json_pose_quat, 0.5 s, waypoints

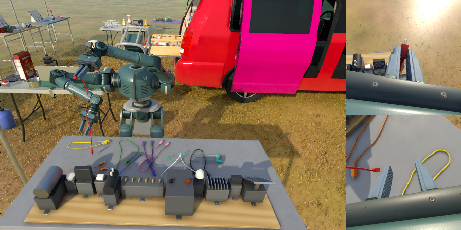R 448 -274 133, 55 -33 -77, -52 -86 0, 42. L 554 -179 532, 87 -29 -38, -32 -95 0, 12. Base. Camera 1473 266 894, -85 0 -52, -1 100 2
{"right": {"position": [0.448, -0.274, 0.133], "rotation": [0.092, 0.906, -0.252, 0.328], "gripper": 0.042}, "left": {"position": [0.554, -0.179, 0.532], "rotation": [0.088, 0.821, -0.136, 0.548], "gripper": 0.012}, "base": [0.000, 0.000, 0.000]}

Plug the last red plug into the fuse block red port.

{"right": {"position": [0.448, -0.273, 0.133]}, "left": {"position": [0.493, -0.061, 0.422], "rotation": [0.103, 0.863, -0.197, 0.454], "gripper": 0.000}}
